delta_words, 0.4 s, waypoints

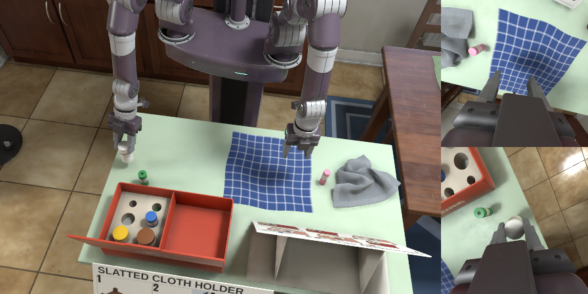R -288 1046 743, -14 94 -31, -91 0 40, 39. L 269 1005 701, -1 100 1, -100 -1 1, 59. Base. Camera 1155, 2 81 58, 100 -3 0

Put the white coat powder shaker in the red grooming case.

R right 9 up 63 near 62 ccw 4 close 6 L right 0 B500500500
